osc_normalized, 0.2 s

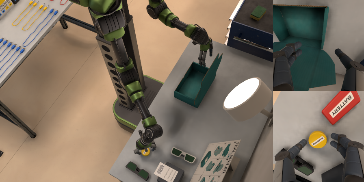R 365 -510 27, 1 0 -100, 63 78 1, 64, tips 0 -41 146, 12 41 147, -12 40 147. L 442 149 170, 23 -21 -95, 7 98 -20, 90, tips 0 54 146, 12 -53 146, -12 -53 147. Base. Camera 821 -954 1832, -34 37 -86, 85 51 -12

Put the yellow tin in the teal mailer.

[0.000, 0.000, -0.030, 0.000, 0.000, 0.000, 0.33, 0.000, 0.049, 0.000, 0.000, -0.052, 0.000, 0.000, -0.048, 0.000, 0.000, 0.000, 0.000, 0.000, 0.000, 0.000, -0.44, 0.000, 0.000, 0.000, 0.000, 0.000, 0.000, 0.000, 0.000, 0.000, 0.000, 0.000, 0.000]
